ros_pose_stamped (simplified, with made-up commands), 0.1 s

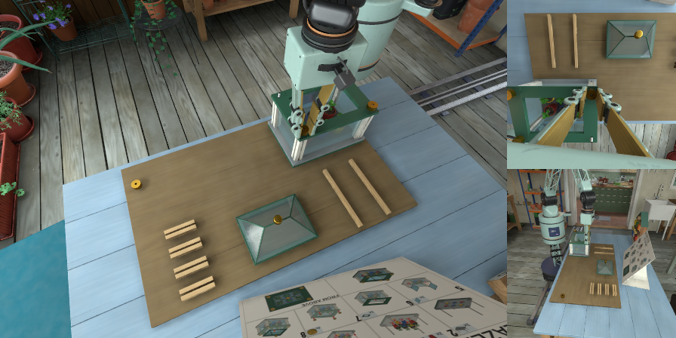R 704 209 176, 0 0 -100, 83 -55 0, 25. Base. Camera 1099 393 680, -37 -34 -86, -66 75 -1
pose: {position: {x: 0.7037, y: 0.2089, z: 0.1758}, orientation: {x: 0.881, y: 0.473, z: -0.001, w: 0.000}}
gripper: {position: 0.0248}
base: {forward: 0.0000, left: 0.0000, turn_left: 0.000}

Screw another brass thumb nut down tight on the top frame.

pose: {position: {x: 0.7036, y: 0.2090, z: 0.1769}, orientation: {x: 0.953, y: 0.304, z: -0.001, w: 0.000}}
gripper: {position: 0.0203}
base: {forward: -0.0001, left: 0.0001, turn_left: 0.000}
